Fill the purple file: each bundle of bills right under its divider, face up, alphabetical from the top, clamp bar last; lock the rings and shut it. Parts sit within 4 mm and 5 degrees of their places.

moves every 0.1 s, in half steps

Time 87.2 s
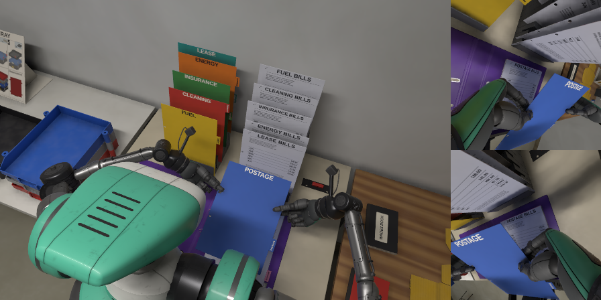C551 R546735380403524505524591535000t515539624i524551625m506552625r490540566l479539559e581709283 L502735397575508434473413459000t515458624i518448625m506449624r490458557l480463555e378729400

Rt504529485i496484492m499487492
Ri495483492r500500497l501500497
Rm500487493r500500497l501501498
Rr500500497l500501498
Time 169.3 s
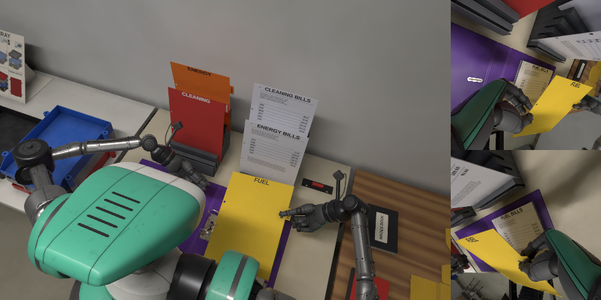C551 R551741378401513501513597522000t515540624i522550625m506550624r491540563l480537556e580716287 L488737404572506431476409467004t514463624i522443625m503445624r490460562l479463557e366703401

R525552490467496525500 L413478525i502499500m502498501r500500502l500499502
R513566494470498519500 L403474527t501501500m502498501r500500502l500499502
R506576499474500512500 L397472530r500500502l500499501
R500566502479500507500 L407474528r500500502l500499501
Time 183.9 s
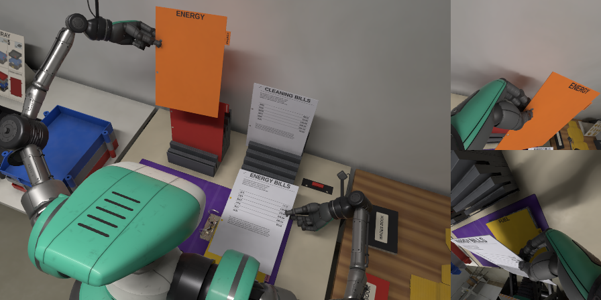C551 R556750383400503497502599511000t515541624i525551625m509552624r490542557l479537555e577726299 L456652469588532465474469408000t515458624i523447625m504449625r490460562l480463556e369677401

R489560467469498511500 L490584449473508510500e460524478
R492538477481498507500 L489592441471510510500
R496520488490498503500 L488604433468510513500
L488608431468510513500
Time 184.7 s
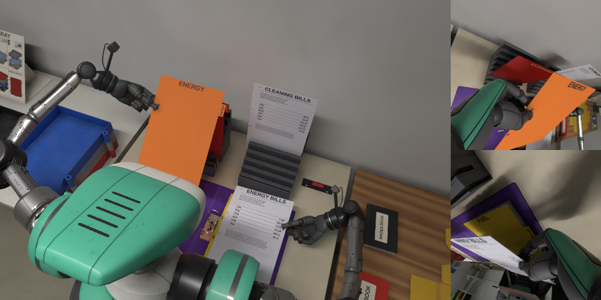C551 R554760378400496495496600494000t515541624i525551625m509552625r490542557l479537555e576729300 L451693443578525442473430434000t515458624i523447625m504449625r490460562l480463556e354689391

L490610437470510513500
L491610439470508513500e481514479
L491612441470506513500
L491610443470506513500
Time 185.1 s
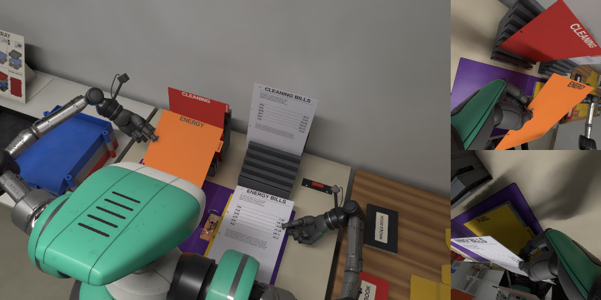C551 R554760378400496495497600495000t515541624i525551625m509552625r490542557l479537555e576729300 L449716430573518434476416452000t515458624i523447625m504449624r490460562l480463556e350693386

L492602447471506510500
L493584455475506508500
L495562466483504507500
L497540478489504506500
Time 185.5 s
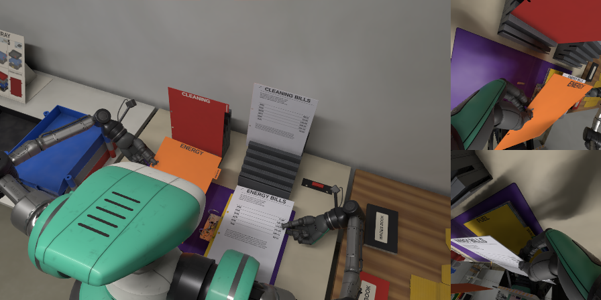C551 R554760378400496495497600495000t515541624i525551625m509552624r490542557l479537555e576729300 L448733420569510428480407468000t515458624i523447625m504449624r490460562l480463556e349696385

L498520488
hold
hold
hold
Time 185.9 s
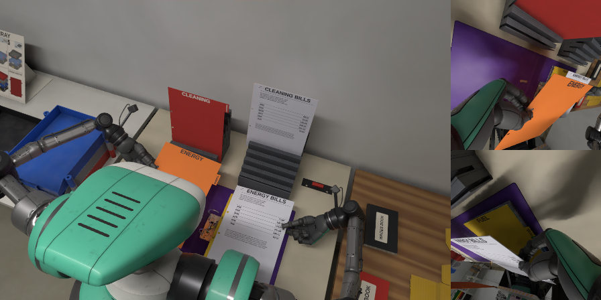C551 R554760378400496495497600495000t515541624i525551625m509552625r490542557l479537555e576729300 L447736418568509428481406470000t515458624i523447625m504449624r490460562l480463556e349697385

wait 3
L500498500
hold
hold
R494500501494500499500 L513500494
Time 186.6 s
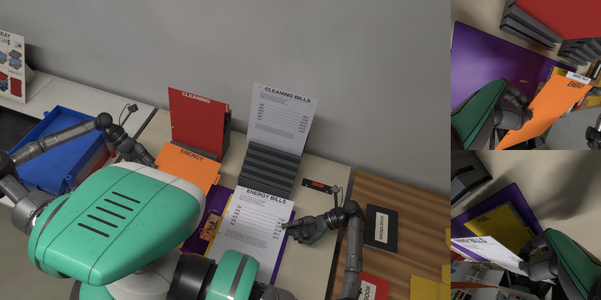C551 R554760378400496495496600495000t515541624i525551625m509552625r490542557l479537555e576729300 L447736418568509428481406470000t515458624i523447625m504449624r490460562l480463556e349697385

R488502504489502496500 L530500487500498498500
R483504507485500492500 L550500480502498498500
R483504507485500492500 L563498476504498497500
R485510506487500496500 L576498470503498495500e525496529
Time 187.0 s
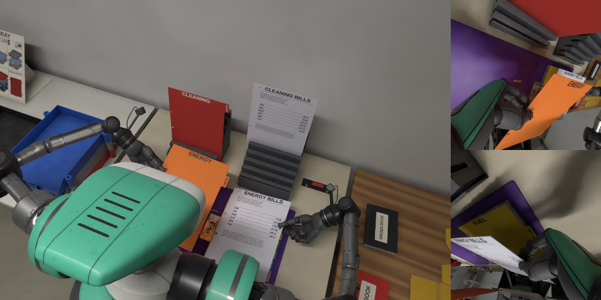C551 R551761379400500495501599485000t515541624i525551625m509552625r490542557l479537555e576729302 L456736415569509428480407469000t515458624i523447625m504449624r490460562l480463556e351697388

R490516503491500497500 L584498467503498495500
R494518503 L586498465503498495500
R496518501498500498500 L586500465503498495500
R498514500499500496500 L584500465503498495500
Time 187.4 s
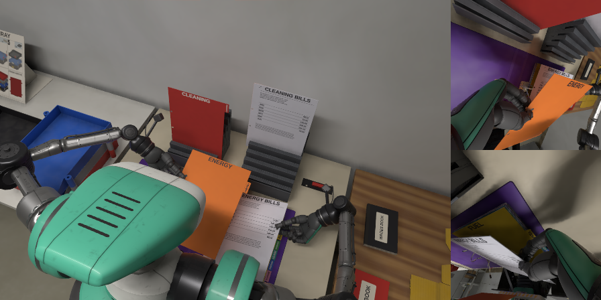C551 R550764379400502495503598481000t515541624i525551625m509552625r490542557l479537555e575731304 L474736408570509429478408467000t516458624i523447625m504449624r490460562l480463556e358697395

R498512500497500494500 L584500467503496495500
L584498465e550498539
L584498465503498495500e557492540
L576498470503498495500
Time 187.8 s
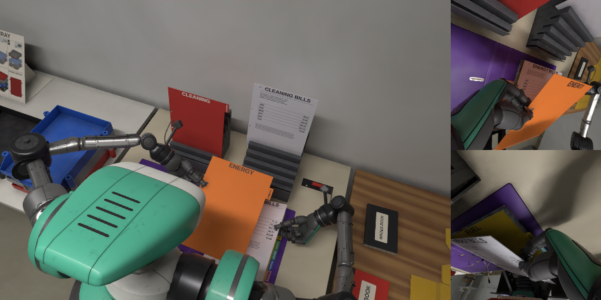C551 R550766380400505495505598480000t515541624i525550625m509552625r490542557l479537555e575731304 L491736401571508430476410465000t516458624i523447625m504449624r490460562l480463556e368697403

L565500474
L548500481502498498500
L532498487
L517498493
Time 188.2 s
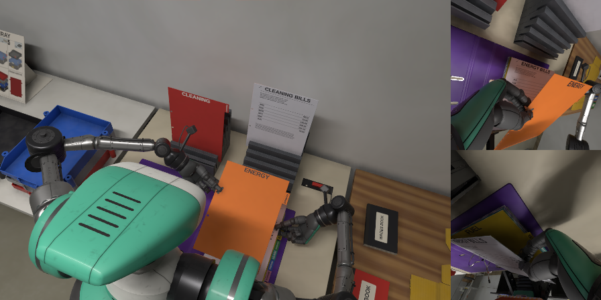C551 R550766380400505495505598480000t515541624i525550625m509552625r490542557l479537555e575731304 L502736397572508431474411463000t516458624i523447625m504449624r490460562l480463556e377696408

L506498497500498500500
hold
hold
R500500498503502493500t503523490i496490496m497490495
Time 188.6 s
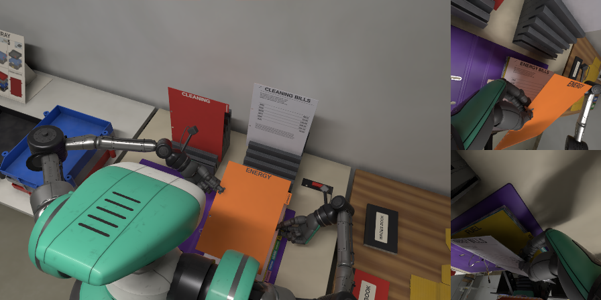C551 R550766380400505495505598480000t515541624i525550625m509552625r490542557l479537555e575731304 L502736397572508431475411463000t516458624i523447625m504449624r490460562l480463556e377696408

R500498498504502487500t501508497i499496498m499496498l500499500 L500500500
R500500498505504479500t500499500i500501500m500501500l500500501
R498502498506506471500t500499500l500501500
R497506496508508460500t500499500i500502500m500502500l500501500
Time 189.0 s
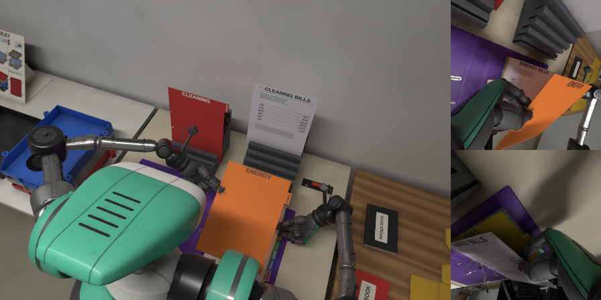C551 R549767379402518499518597483000t515538624i525552625m509554625r490542556l479537556e577728300 L502736397572508431475411463000t516458624i523447625m504449624r490460562l480463556e377696408

R497508494511510452500t500498500i500502500m500502500
R497504494513510450500t500495500i501508500m500507500r500499502l501500501
R495500495513510452500t500489500i500514500m499512500r501497503l501500502
R497500494512510456500t500491500i498516499r500499506
